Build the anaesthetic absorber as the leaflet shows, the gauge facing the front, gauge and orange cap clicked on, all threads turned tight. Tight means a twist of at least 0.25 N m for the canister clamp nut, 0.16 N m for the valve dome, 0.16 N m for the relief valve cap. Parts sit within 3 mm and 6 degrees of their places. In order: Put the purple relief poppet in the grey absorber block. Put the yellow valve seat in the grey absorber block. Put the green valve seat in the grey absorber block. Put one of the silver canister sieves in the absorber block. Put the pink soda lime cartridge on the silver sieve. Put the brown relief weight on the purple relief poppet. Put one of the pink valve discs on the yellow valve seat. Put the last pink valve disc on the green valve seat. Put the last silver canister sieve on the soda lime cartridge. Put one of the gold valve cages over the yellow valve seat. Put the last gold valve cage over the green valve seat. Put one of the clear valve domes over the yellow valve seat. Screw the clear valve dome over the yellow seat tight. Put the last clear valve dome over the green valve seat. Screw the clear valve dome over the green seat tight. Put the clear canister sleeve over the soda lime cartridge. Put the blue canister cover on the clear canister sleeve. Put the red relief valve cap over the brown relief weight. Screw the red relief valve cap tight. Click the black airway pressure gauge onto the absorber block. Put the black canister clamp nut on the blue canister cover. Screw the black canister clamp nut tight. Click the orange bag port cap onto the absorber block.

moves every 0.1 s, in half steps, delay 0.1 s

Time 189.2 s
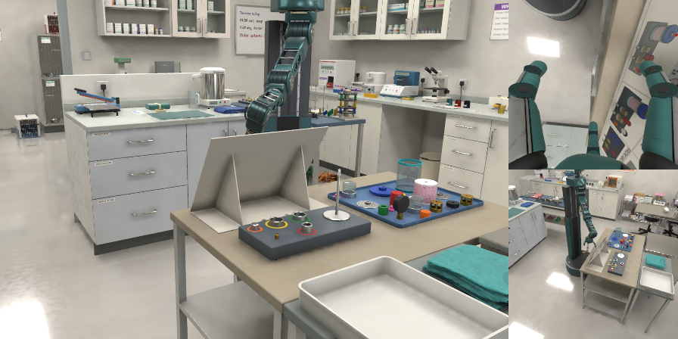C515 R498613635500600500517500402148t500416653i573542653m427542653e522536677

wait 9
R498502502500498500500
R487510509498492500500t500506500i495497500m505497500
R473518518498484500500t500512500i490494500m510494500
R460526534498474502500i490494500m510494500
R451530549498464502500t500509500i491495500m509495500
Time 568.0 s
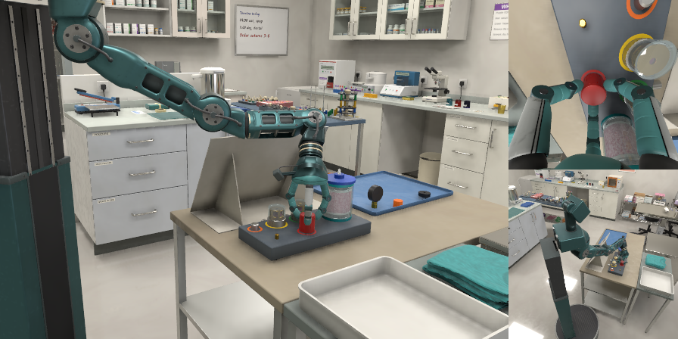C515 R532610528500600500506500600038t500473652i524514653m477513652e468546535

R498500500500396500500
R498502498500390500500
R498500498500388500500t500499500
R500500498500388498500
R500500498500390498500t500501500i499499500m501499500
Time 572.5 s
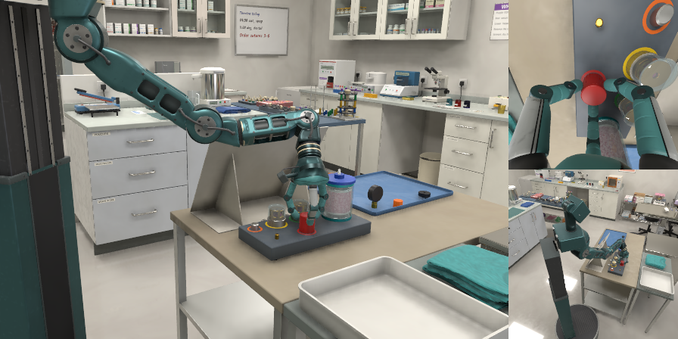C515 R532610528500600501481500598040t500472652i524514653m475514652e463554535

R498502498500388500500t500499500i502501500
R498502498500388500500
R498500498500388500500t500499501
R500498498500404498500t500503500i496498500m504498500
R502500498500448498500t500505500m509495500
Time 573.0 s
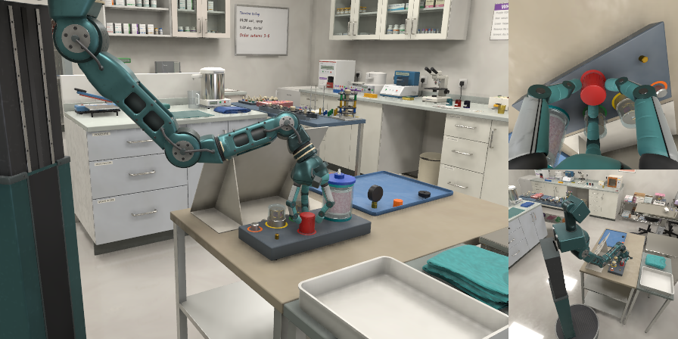C515 R531610528499600500407499536043t500470652i526515653m474515652e451567529

R500502498500500500500i495497500m504498500
R498500500500558502500t500504500i496497500m501500500
R498502500500596502500t500501500i498499500m503498499
R500502500500612500500t500505498i495497498m508495497
R500500500498614500500t500508497i491495496m512493495
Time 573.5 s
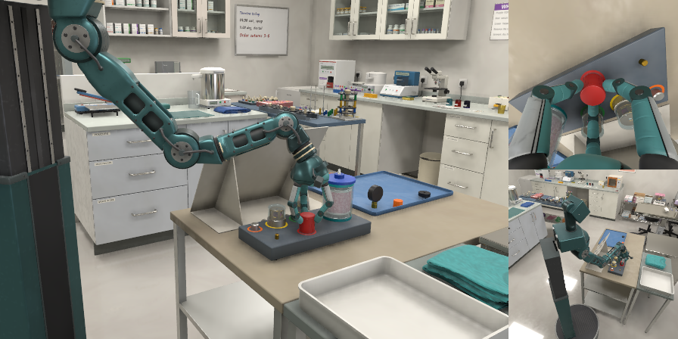C515 R531610527499600501413499549036t500474653i522513653m476514653e452566530

R502500500498614500500t500509496i489494495m513492494
R502500500498608500500
R502500500500594500500
R502498500500582500500m512493495
R502498498500564500500t500505499i494497498m507496498
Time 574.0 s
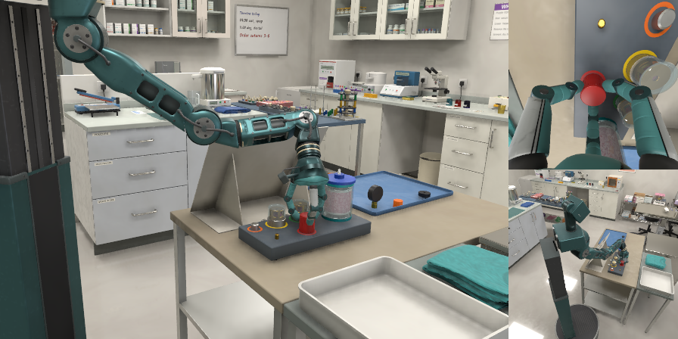C515 R531611528500600500493500600034t500475652i522512652m478513652e465551535

R500498498500534500500t500501500i499500500m501500500
R502498500500496500500t500499500i501500500m499500500
R502500500500456500500t500498500i501501500m499501500
R500500500500432500500t500498499i501501499m498501499
R498500498500416500500t500498500i501501500m497502500
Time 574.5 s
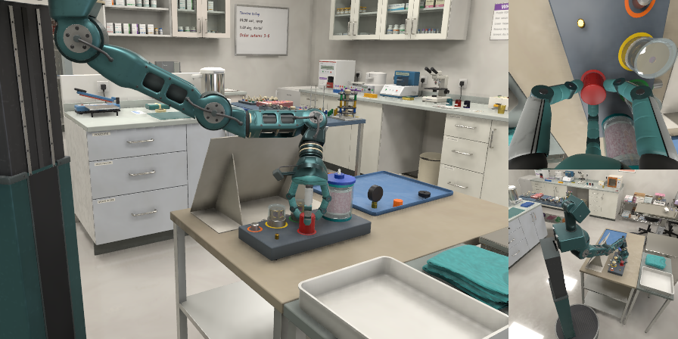C515 R532610528500600500508500600037t500473652i524514653m477513653e468545535

R500502500502400500500t500498500i502501500m497502500
R498502500502390500500i502501500m498501500
R498500498500388498500
R498500498500386498500t500499500
R500500498500386500500t500499500
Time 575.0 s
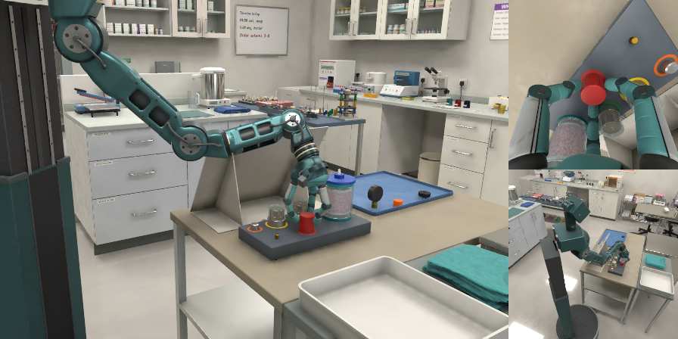C515 R532610528499600501427499568043t500471652i526515653m474515652e454563531

R500500498500412498500t500505500i495497500m505497500
R502500498500458498500t500506500m509495500
R500502500500488500500t500505500m504498500
Rm500500499
Rt500503499i495497498m505497498
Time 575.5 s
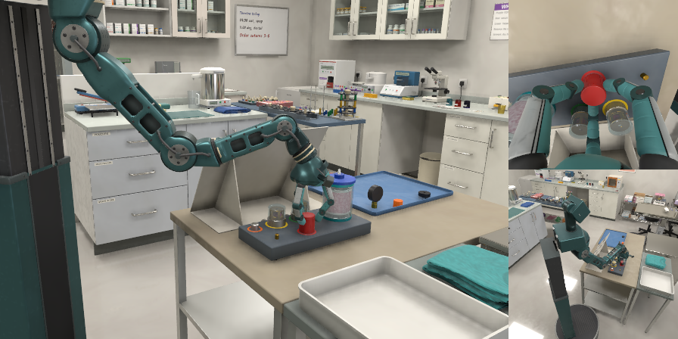C515 R532610528500600500401500513036t500474653i523513653m477513653e450568527

Rt500506498i491495496m509495496
hold
R500500500500524500500t500509496i487492494m514492494
R498500500500564500500t500514494i481489491m519489491
R500500500500594500500i481489490m520489490
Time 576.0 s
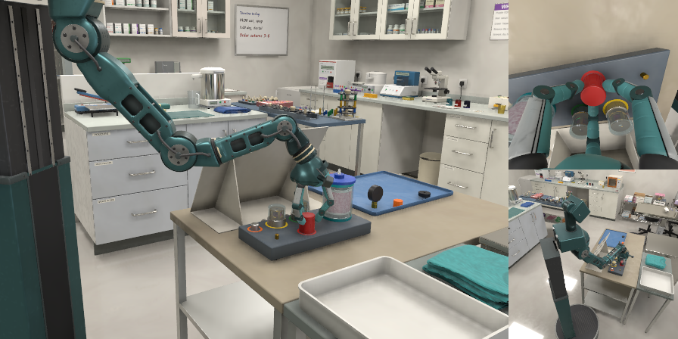C515 R532611527500600500401500515034t500475652i522513652m477513652e450568527

R500500500500604500500t500515493i480489489m521488489
R500498500500604500500t500517492i478487487m523487487
R500498500498604500500t500519491i475486486m525485486
R502498502498604502500t500520491i474485485m527485485
R502498500500606500500
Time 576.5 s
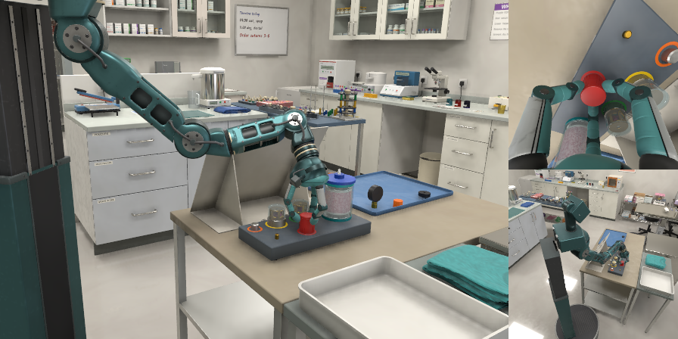C515 R531611527500600501455500589032t500476652i521512652m478513652e458559533

R500498500500590500500
R500498500500560500500
R502498500500532500500t500510496i486492494m514492494
R500498500500514500500t500501500i499500500m501500500
Rt500499500i501500500m499500500
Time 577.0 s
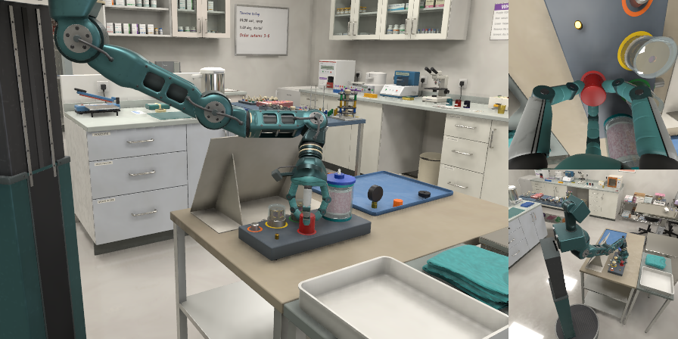C515 R531611528500600500520500598032t500476652i521512652m478513652e471542535

Rt500499500i501501500m499501500
R502500500500496500500t500498499i501501499m499501499
R502500500500486500500t500498499i502501499m498501499
R500500500500478500500t500497500m498501500
R498500500500474500500t500498500i502501499
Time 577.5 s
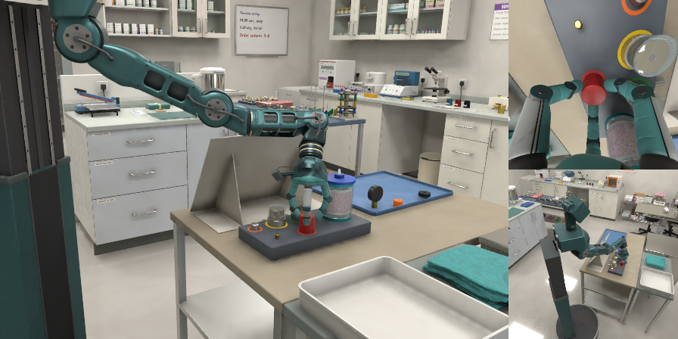C515 R532611527500600500520500598038t500473652i524514652m476514652e470542535

R498500500500474500500t500499500i501500500
R498500500500474500500t500499500i501501500
R500500500500476500500m499501500
R500500500500476500500t500499501i501500501
R500500500500474500500t500499501
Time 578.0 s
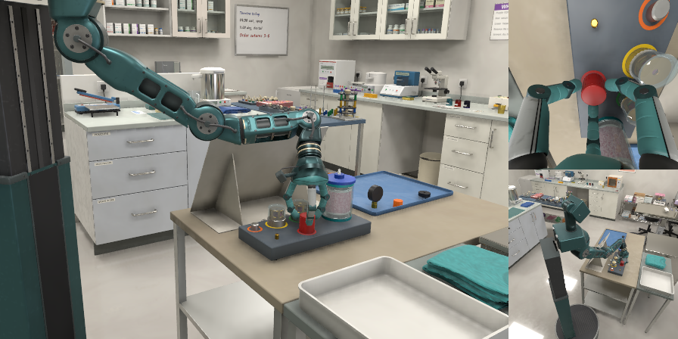C515 R531610527500600500494500600042t500471652i526515652m474515652e465550535

R500502500500452500500
R500500500502418500500
R498500500502396500500
R498500498500388498500
R500500498500386498500
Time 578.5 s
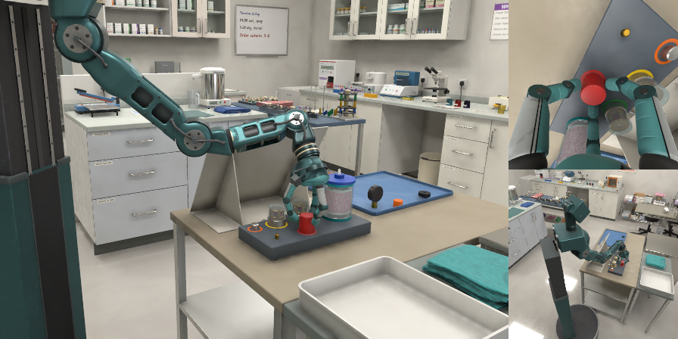C515 R532610528499600501440499580044t500470653i527515653m473515652e457561533

R500500498500388500500t500501500i499499500
R500500498500418500500t500505500i495497500m505497500
R500500498500462498500t500505500m509495500
R500502500500490500500t500505500i495497500
Rt500506500i495497500m499500500
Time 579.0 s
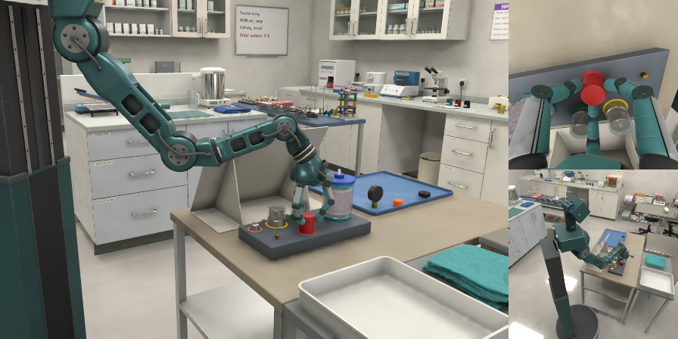C515 R532610528500600500401500514037t500473653i523514653m476514653e450568527

R500500498500516500500t500506498i492496497m507496497
R500502498500538500500t500514494i482490491m517490491
R500502500500552500500t500515492i480488489m521488489
R500500500500556500500t500517492i479488488m523487487
R500500500500556500500t500519491i476487486m525485486
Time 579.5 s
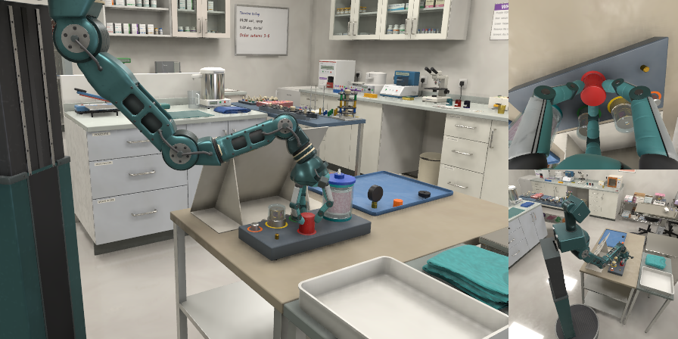C515 R532611527500600500405500531033t500476653i521512652m477513652e451567529

R500498500500558500500t500521490i474485485m527484484
R500500500500492500500
Rt500520490i474486485
Ri474486485
Ri475486485m529483483
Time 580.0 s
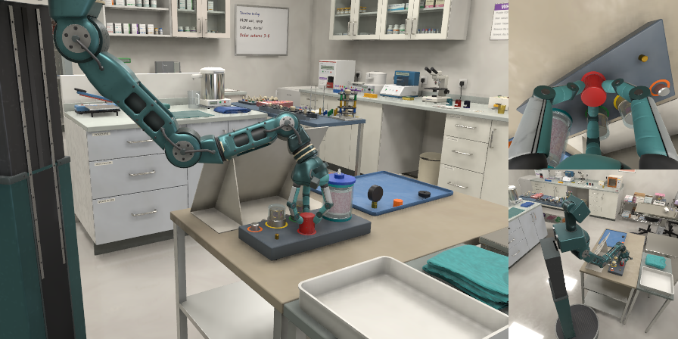C515 R532611527500600501414500550033t500477652i521512652m477514652e452566530

hold
R500500502500500500500
R498500502500508500500i474487485
R498500504498514500500i474487485
R500500504498516500500i474487485m528484484
